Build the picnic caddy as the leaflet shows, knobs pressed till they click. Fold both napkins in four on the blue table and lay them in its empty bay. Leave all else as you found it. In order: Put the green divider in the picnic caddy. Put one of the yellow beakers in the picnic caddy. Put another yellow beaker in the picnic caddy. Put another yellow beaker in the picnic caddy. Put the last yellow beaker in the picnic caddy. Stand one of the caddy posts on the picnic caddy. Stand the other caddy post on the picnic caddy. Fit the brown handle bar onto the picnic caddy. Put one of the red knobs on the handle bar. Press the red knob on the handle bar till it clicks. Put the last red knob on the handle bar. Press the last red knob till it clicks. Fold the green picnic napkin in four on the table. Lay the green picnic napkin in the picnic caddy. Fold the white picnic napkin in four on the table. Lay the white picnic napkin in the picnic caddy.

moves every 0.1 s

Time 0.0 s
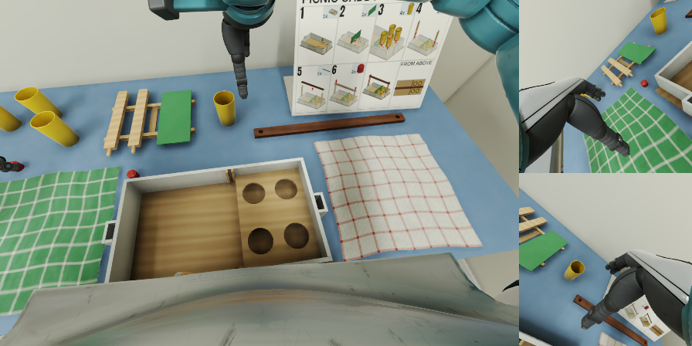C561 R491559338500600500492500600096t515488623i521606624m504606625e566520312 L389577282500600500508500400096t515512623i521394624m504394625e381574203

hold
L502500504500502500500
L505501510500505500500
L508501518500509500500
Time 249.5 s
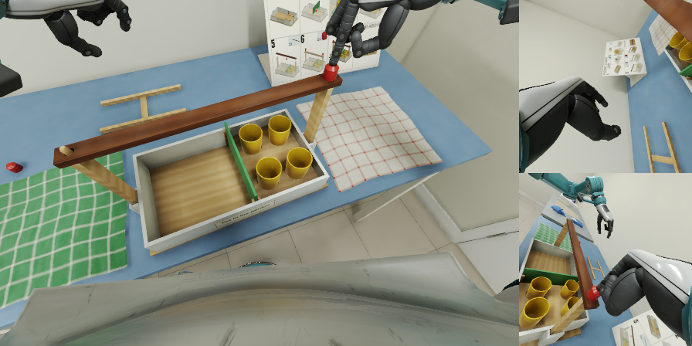C561 R531550333466594500409467525000t521544581i517548625m506543574e619539284 L440544337482583552431527433029t515484624i515423626m507456574e371533263

hold
R499505500
hold
R500506500
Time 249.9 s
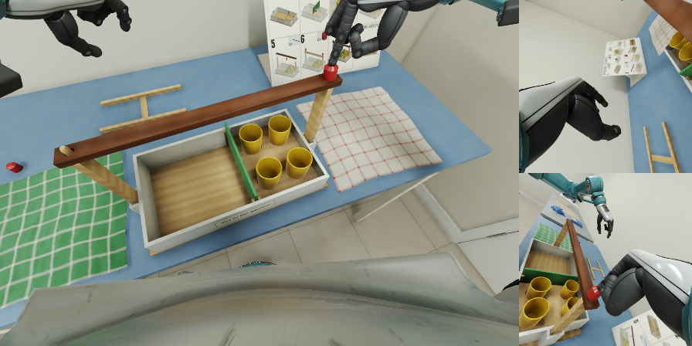C561 R531551333466594500409467525000t521544581i517549625m506543574e619539284 L440544337482583552431527433029t515484624i515423626m507456574e371533263

R500506500
R500507500
hold
R500508500
Ri500498499
R500509501
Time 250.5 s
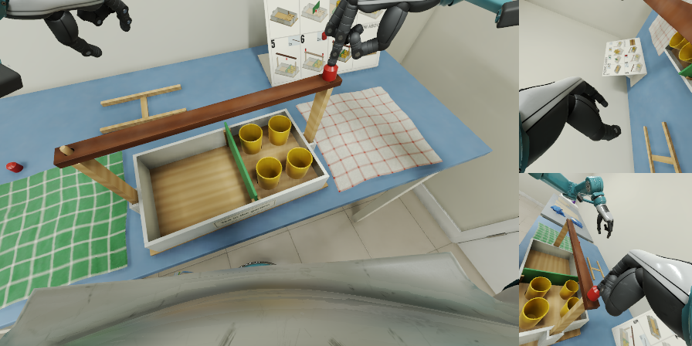C561 R531551333465594500409466525000t521544581i517549625m506543574e619539284 L440544337482583552431527433029t515484624i515423626m507456574e371533263

R499510501
Ri500499500
R500511500i500501500
R500512500i500499500
Ri501497499
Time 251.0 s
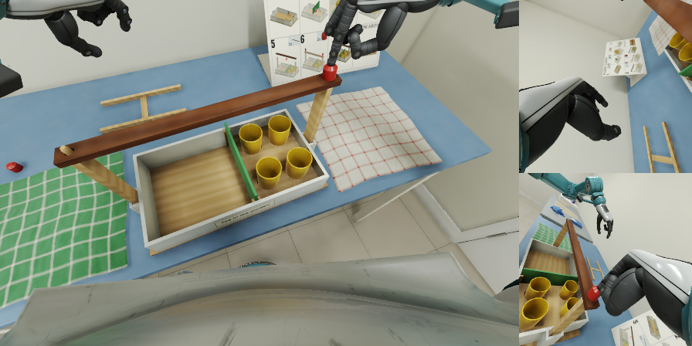C561 R531551333465594501410466525000t521544581i517549625m506543574e619539284 L440544337482583552431527433029t515484624i515423626m507456574e371533263

Ri500499500
Ri501497499
Ri500497499
hold
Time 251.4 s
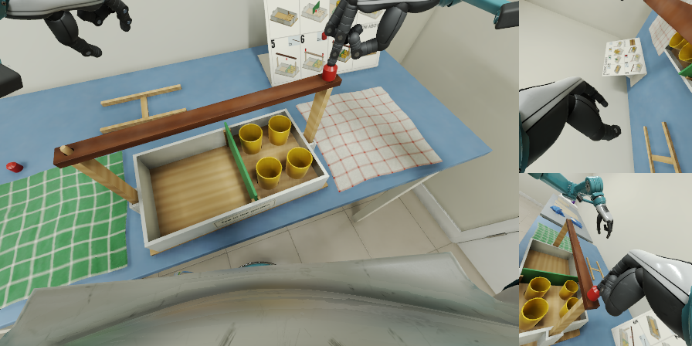C561 R531551333465594501410466525000t521544581i517549625m506543574e619539284 L440544337482583552431527433029t515484624i515423626m507456574e371533263

Ri500497499
R500513501
hold
R500514500
hold
R500515500
hold
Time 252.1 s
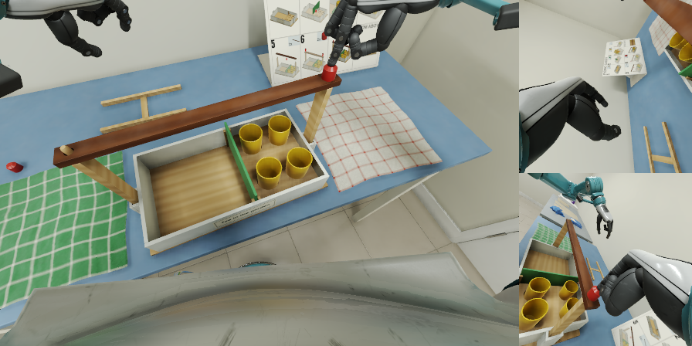C561 R531551333464593501410465525000t521544581i517548625m506543574e619539284 L440544337482583552431527433029t515484624i515423626m507456574e371533263

R500516501
R500517501
hold
R501518500
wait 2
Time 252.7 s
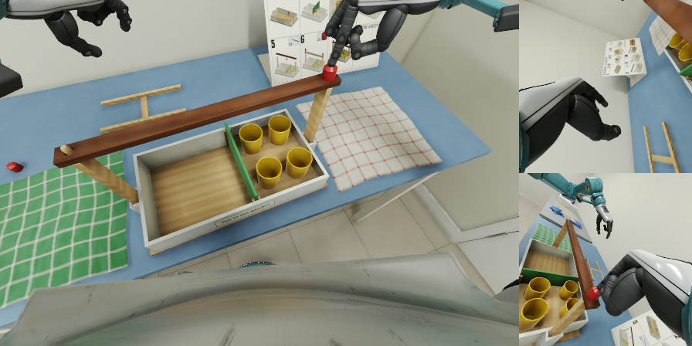C561 R531551333464593501410465525000t521544581i517548625m506543574e620540284 L440544337482583552431527433029t515484624i515423626m507456574e371533263

R500514501e500499500
R501510501i501496499
R501506501
R501502501
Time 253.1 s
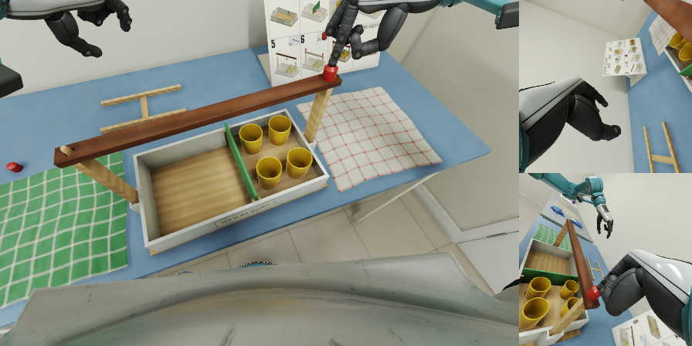C561 R531551333465594500409466525000t521544581i517548625m506543574e620539284 L440544337482583552431527433029t515484624i515423626m507456574e371533263

R501499500
R501495500i500497499
R500489500
R500485500i499502501
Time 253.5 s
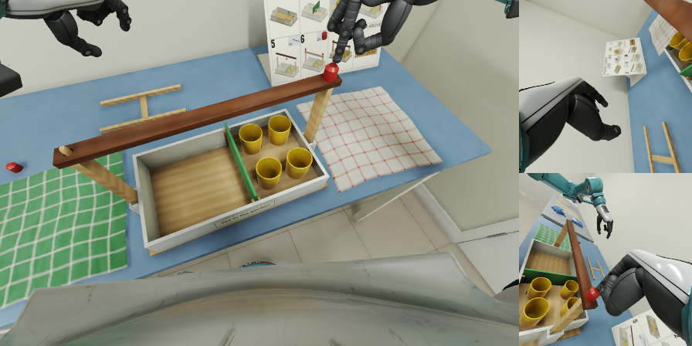C561 R532548333466594500409467525000t521544581i518545624m506543574e619538285 L440544337482583552431527433029t515484624i515423626m507456574e371533263

R500483500
R500485500
R500491500i500502501
R500497500
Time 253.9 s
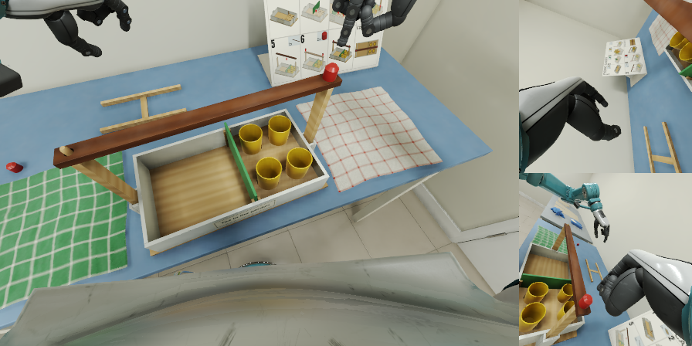C561 R532542333466594500409467525000t521544581i517546624m506543574e618536286 L440544337482583552431527433029t515484624i515423626m507456574e371533263

hold
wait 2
L499501501
L497502503499499499500
L493503507499498497500
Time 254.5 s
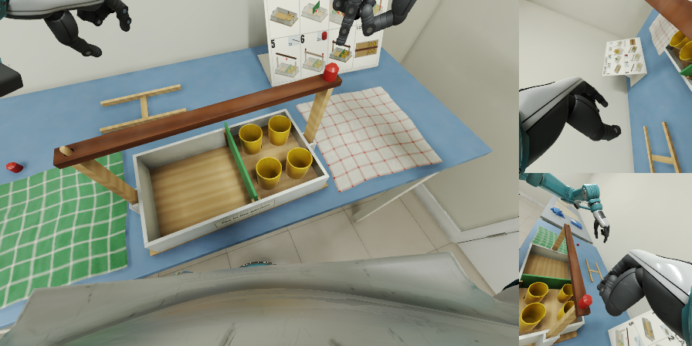C561 R532542333466594500409467525000t521544581i518548625m506543574e618535286 L439544338482584552432527432029t515484624i515423626m507456574e371533263

L488504510498496496500e499507498
L483506513497495495500e499511498
L479508515497494494500e499514497
L473510517496492492500e499516495
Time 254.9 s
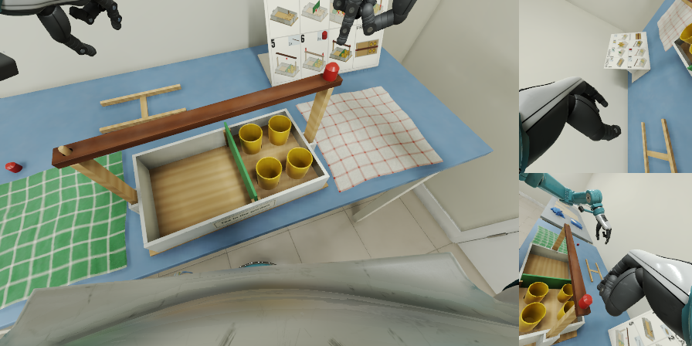C561 R532542333466594499409467525000t521544581i518548625m506543574e618535286 L432546343485587547439529427029t515484624i515423626m507456574e371537261

L467514517495490492500e499517494
L462519517495489492500e498518491
L456523516495487491500e498520489
L450527514494486491500e498519488
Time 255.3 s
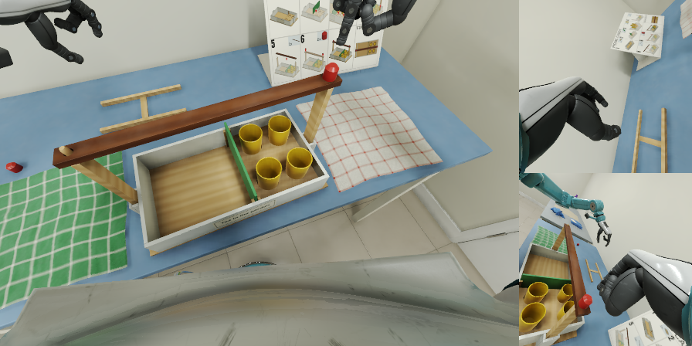C561 R532542333466594500409467525000t521544581i518548625m506543574e618535286 L416555350490592538456530416029t515484624i515423626m507456574e370545258

L445531509493485491500e498518486
L440535504493484492500e498518483
L437538499493484493500e499517483
L436540493492483493500e499515482
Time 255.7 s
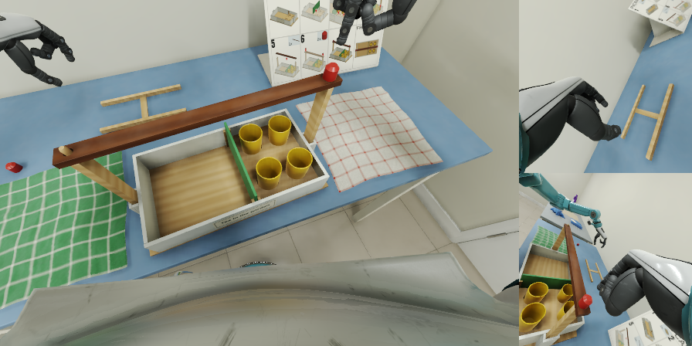C561 R532542333466594500409467525000t521544581i518548625m506543574e618535286 L391570352495596526480525405029t515484624i515423626m507456574e369552251

L436541487492483494500e499513481
L436541481493483496500e498510481
L438539476493484497500e499510481
L442536472493485497500e499507482
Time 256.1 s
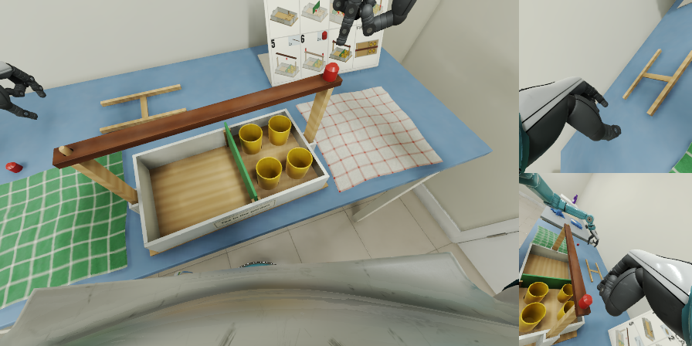C561 R532542333466594499409467525000t521544581i518548625m506543574e618535286 L363587343498599514506514401029t515484624i515423626m507456574e369557242

L447533470493486498500e499504483
L452529469494487498500e499503485
L459524470494488499500e499502486
L466520472495490500500e499501488
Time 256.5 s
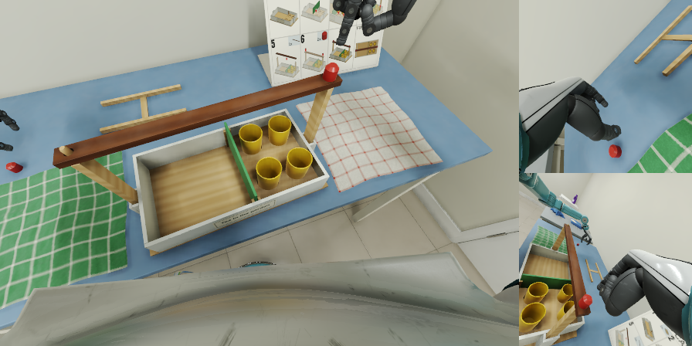C561 R532542333466594500409467525000t521544581i518548625m506543574e618535286 L342600330500600505525505403029t515484624i515423626m507456574e368559236

L472515476496492500500e500501490
L479511482497494500500
L487508488498496500500
L493504494
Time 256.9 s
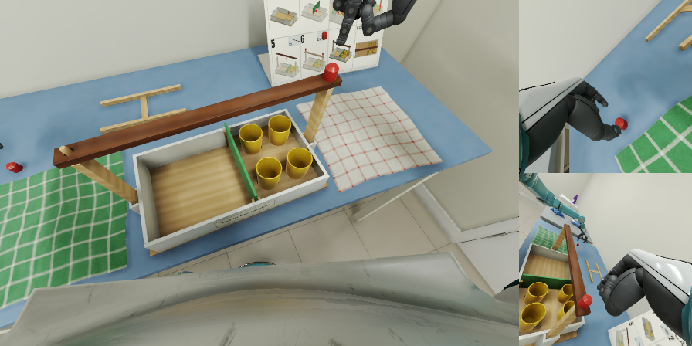C561 R532542333466594500409467525000t521544581i518548625m506543574e618535286 L333605322500600501534500406029t515484624i515423626m507456574e368559232

L498501498
hold
hold
L500503500t500498500i500502500
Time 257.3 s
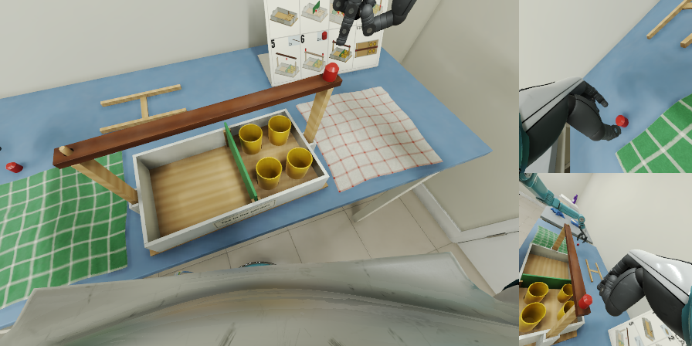C561 R532542333466594500409467525000t521544581i518548625m506543574e618535286 L332606321500600500535500406029t515484624i515423626m507456574e368559232

L500507500
L500511500t500494499i500506499m500500498
L500513500t500500501i500501500m499500500
L500514500t500496500i500504500m500500499
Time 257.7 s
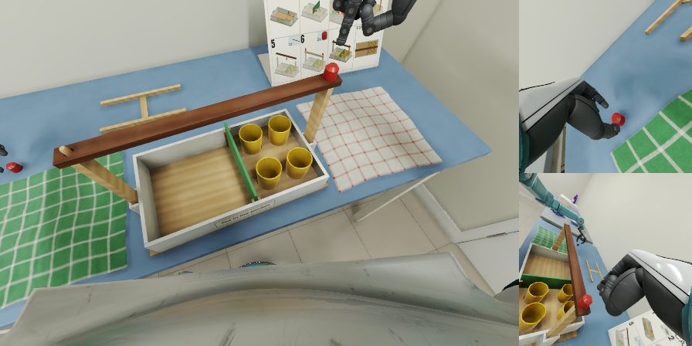C561 R532542333466594500409467525000t521544581i518548625m506543574e618535286 L332610321500600500535500406025t515481624i515426625m506456574e369561232

L500514500499500500500t500500501i500500501m500500501
L500513500t500497499i500504499
L500512500t500501500i500499500
L500509500t500501500i500499500
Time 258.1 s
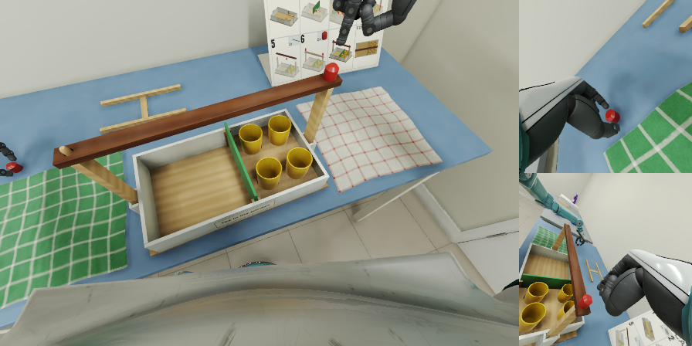C561 R532542333466594500409467525000t521544581i518548625m506543574e618535286 L332616321500600499535499406022t515479624i515428625m506456574e370564233

L500507500t500501500
hold
hold
hold
L500500500t500495500i500506500
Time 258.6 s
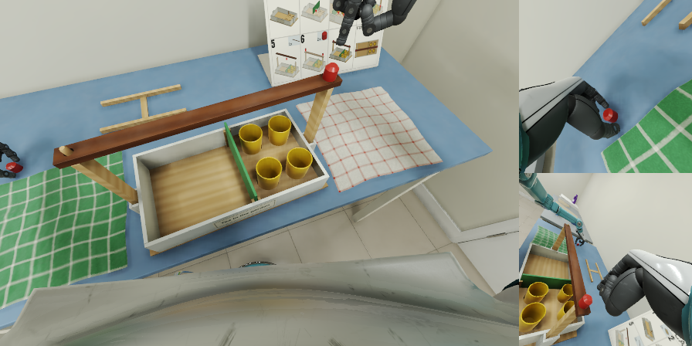C561 R532542333466594500409467525000t521544581i518548625m506543574e618535286 L332617321500600499535499406023t515480624i515427626m506456574e370565234

L500501500
Li500506500
Lt500496500i500506500
Lt500497500i500506500
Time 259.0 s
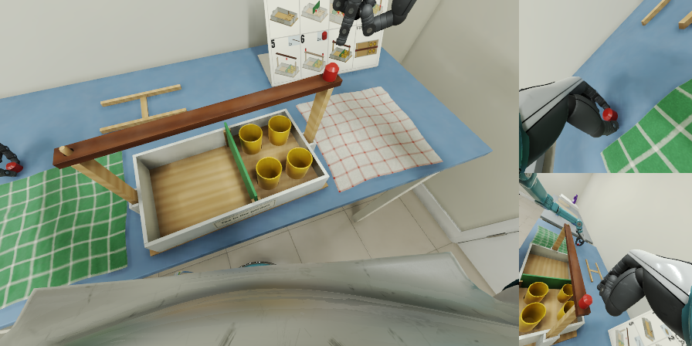C561 R532542333466594500409467525000t521544581i518548625m506543574e618535286 L332618321500600499535499406014t515474624i515434626m506456574e371565234

Lt500496500i500506500
Lt500496500i500507500
Lt500499500i500503499
Lt500495499i501507498m500500498
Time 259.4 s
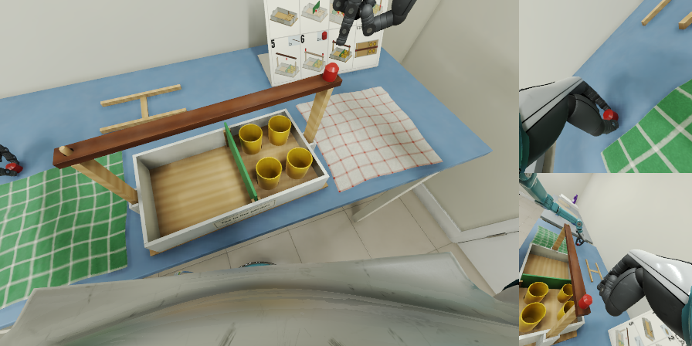C561 R532542333466594500409467525000t521544581i518548625m506543574e618535286 L332617321500600499535499406012t515473625i515438626m506456574e371565234

Lt500494498i501507497m500500497
Lt500491498i501508498
Lm500500497
Lm500500497
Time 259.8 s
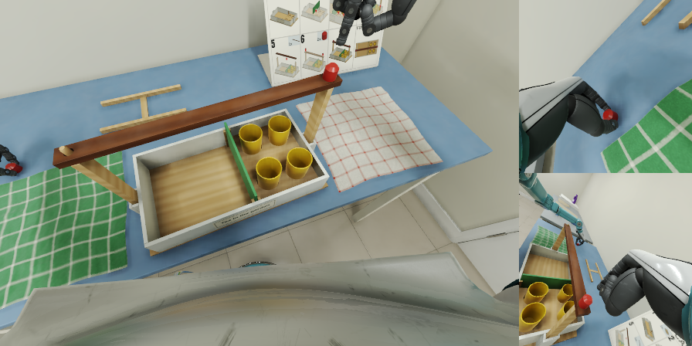C561 R532542333466594500409467525000t521544581i518548625m506543574e618535286 L332617321500600499535499406010t515472624i515439626m507456571e371565234

Lm500500497
hold
Lm500500497
R499500500 L501499500
R493500497500499500500 L501494500
